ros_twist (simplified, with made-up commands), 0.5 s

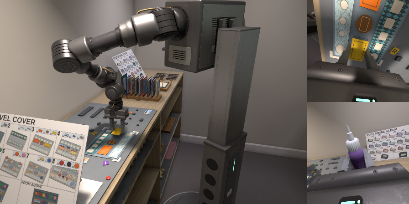R 554 -280 1214, 82 56 -14, 57 -82 0, 32. L 303 330 904, 0 0 -100, 87 50 0, 43. Base. Camera -544 903 1467, 66 -65 -38, -70 -71 0

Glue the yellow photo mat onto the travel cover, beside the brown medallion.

right_twist: {linear: {x: 0.000, y: 0.000, z: 0.000}, angular: {x: 0.00, y: 0.00, z: 0.00}}
right_gripper: {position: 0.000}
left_twist: {linear: {x: 0.004, y: -0.005, z: -0.042}, angular: {x: 0.00, y: 0.00, z: 0.00}}
left_gripper: {position: 0.039}
cmd_vel: {linear: {x: 0.000, y: 0.000}, angular: {z: 0.000}}
